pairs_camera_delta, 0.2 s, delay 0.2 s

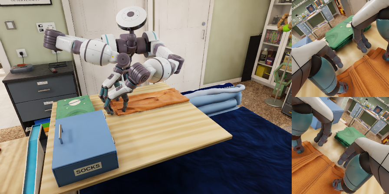R -205 18 1103, 4 92 39, -78 27 -56, 46, tips 21 25 153, 30 91 155, 5 91 154. L -158 71 998, -4 86 52, 97 -10 23, 46, tips 21 -24 154, 30 -91 155, 6 -91 154. Base. Camera 1407, -2 -89 -46

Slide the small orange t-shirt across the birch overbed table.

R: position x=+0 y=+1 z=+1 grip=+1 thumb thumb_x=+0 thumb_y=+0 thumb_z=+0 index index_x=+0 index_y=+0 index_z=-1 middle middle_x=+0 middle_y=+0 middle_z=+0 | L: position x=+0 y=+3 z=+1 grip=+1 thumb thumb_x=+0 thumb_y=+0 thumb_z=+0 index index_x=+0 index_y=+0 index_z=+0 middle middle_x=+0 middle_y=+0 middle_z=+0 | base forward=+0 left=+0 turn_left=+0.0
